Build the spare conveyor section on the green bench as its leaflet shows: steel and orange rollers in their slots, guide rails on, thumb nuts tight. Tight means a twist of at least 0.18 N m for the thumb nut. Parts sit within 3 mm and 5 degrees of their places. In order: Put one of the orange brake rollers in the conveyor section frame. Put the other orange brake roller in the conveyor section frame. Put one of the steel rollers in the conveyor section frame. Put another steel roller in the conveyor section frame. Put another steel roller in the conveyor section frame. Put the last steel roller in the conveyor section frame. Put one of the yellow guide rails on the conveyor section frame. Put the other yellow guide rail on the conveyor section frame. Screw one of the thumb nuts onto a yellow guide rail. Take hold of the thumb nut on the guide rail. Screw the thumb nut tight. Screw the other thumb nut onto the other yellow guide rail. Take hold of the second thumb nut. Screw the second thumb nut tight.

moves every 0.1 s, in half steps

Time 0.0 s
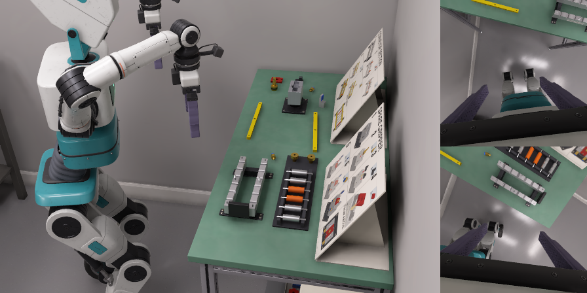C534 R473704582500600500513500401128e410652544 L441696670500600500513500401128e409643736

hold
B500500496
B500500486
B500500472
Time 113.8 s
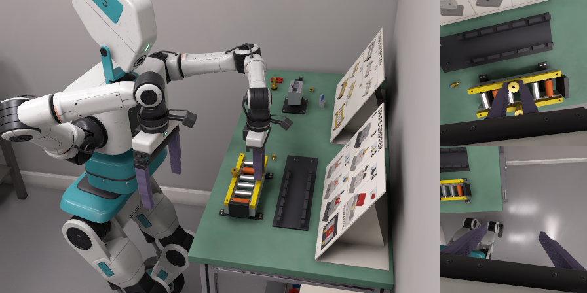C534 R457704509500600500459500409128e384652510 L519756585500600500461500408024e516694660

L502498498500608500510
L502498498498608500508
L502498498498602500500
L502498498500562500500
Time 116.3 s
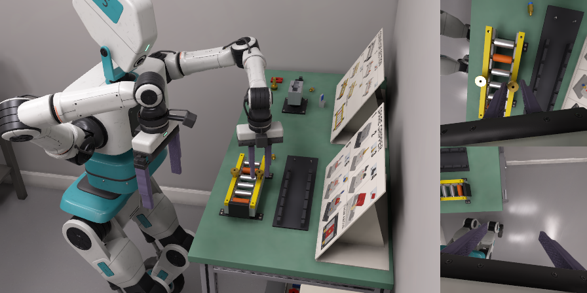C534 R457704509500600500459500409128e384652510 L520756585500600500598500519032e515688660

L500500500500392500500
L500500500500392500500
L500500500500392500500
L500500500502390500500e494480498
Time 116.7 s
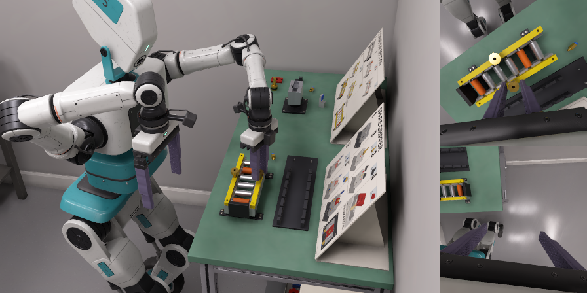C534 R457704509500600500459500409128e384652510 L520756585499600500561501580032e514686660

L500500500502390500500
L500500500500392498500
L500500500500392498500
L500498502500390500468
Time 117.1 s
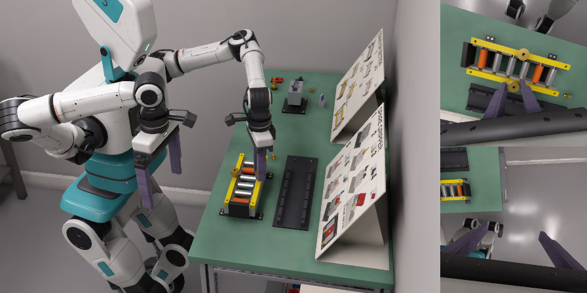C534 R457704509500600500459500409128e384652510 L520756585500600500471500596032e513682659

L500500500500390500500
L500500500500406500500
L500500500500484500500
L500500498500568500500
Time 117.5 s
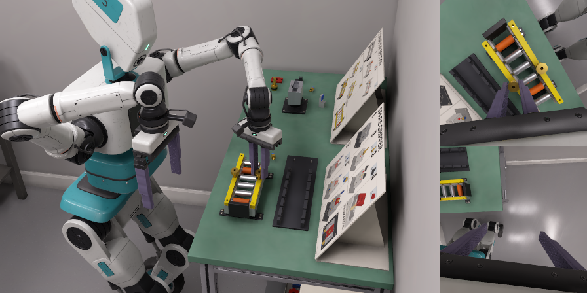C534 R457704509500600500459500409128e384652510 L520756585500600500426500568025e512680659

L500500498500604502500e504512498
L500500498500610502500
L500500498500610500500
L500500500500608500500
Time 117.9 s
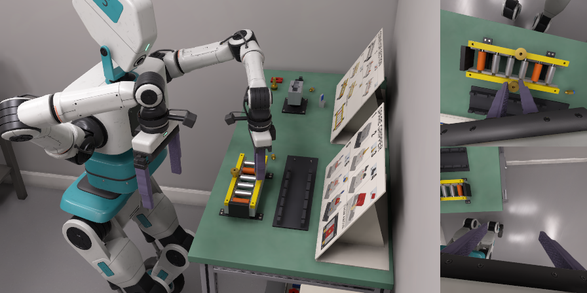C534 R457704509500600500459500409128e384652510 L520756585500600500499500600024e513683659

L500500500500608500500
L500500500500610500500
L500500500500610500500
L500500500500608500500
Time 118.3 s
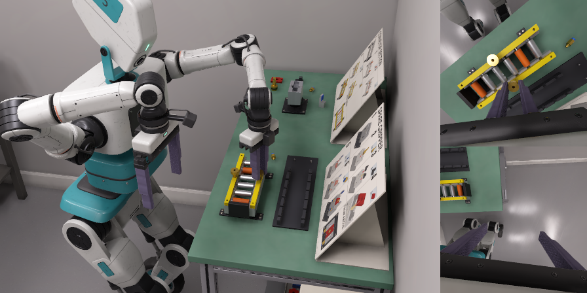C534 R457704509500600500459500409128e384652510 L520756585500600500573500568024e514687660

L500500500500608500500
L500500500500610502500
L500500500500610502500
L502500500500608500500e502508502
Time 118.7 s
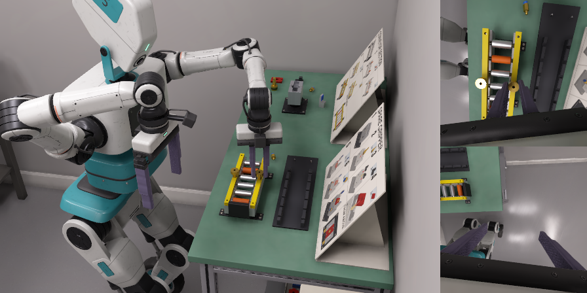C534 R457704509500600500459500409128e384652510 L519756585500600500600500502024e515690659

L502500500500608502500
L502500500500610502500
L502500500500610500500
L502500500500608500500
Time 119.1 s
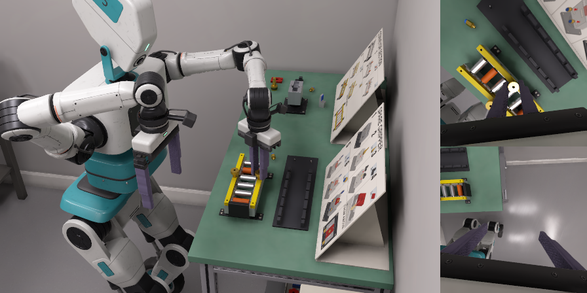C534 R457704509500600500459500409128e384652510 L519756585500600500560500420024e515692659

L502500500500608500500
L502500500500608500500
L502500500500608502500e500502500
L502500500500610502500
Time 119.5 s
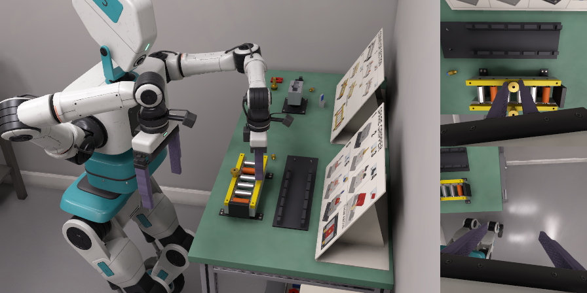C534 R457704509500600500459500409128e384652510 L519756585500600500482500402025e516694660

L502500498500610500500
L502498498498608500510
L502498498498608500507
L502498498500594500500
